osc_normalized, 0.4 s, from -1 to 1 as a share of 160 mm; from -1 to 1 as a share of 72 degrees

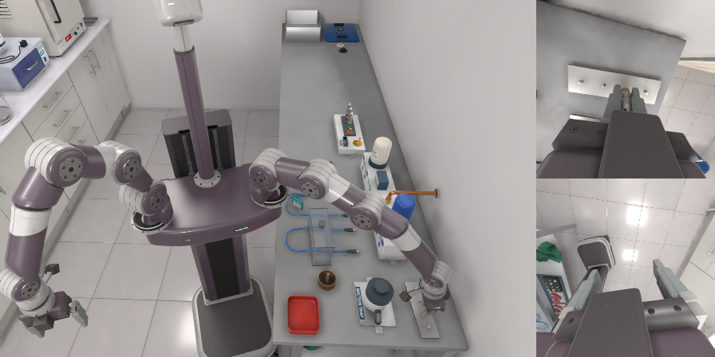R 319 -436 281, 0 0 -100, 0 -100 0, 94. L 453 621 62, 5 20 -98, 96 -26 -1, 19. Base. Camera 827 -14 1197, -68 18 -71, 26 97 -1

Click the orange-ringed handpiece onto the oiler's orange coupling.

[0.000, 0.000, 0.000, 0.000, 0.000, 0.000, -1.00, -0.044, -0.044, 0.518, 0.000, 0.000, 0.000, 1.00, 0.000, 0.000, 0.000]
